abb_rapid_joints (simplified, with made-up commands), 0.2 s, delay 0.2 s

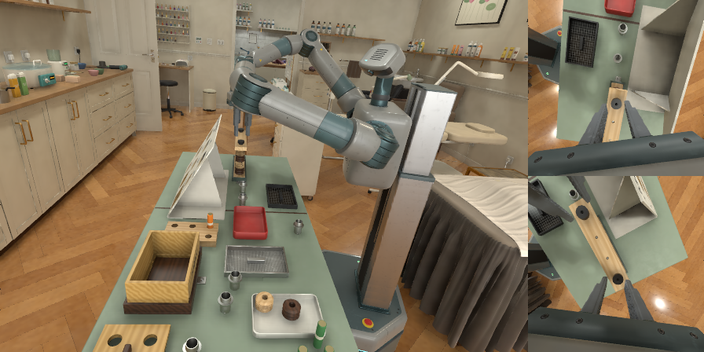R joints 137 20 -139 93 -44 68 154, 616 -162 210, -1 0 -100, 94 -35 -1, 40. L joints 109 17 -90 94 109 -94 -160, 572 12 210, 0 0 -100, 84 54 0, 40. Torso joints 538. Base. Camera 276 1200 580, 14 -90 -42, -98 -19 9
T_ROB_R: MoveAbsJ [137.2,20.3,-138.6,93.3,-43.6,67.7,154.3], v10, fine, tool0;
T_ROB_R: g_MoveTo 40.0;
T_ROB_L: MoveAbsJ [109.4,16.9,-89.7,93.6,108.8,-94.4,-160.0], v10, fine, tool0;
T_ROB_L: g_MoveTo 39.8;
Set_torso [538.2];
Set_base [0.0,0.0,0.0];

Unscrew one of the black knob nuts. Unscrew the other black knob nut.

T_ROB_R: MoveAbsJ [133.9,21.2,-137.7,95.1,-47.6,65.3,157.1], v80, fine, tool0;
T_ROB_L: MoveAbsJ [106.9,17.1,-91.3,95.7,106.2,-92.0,-159.1], v80, fine, tool0;
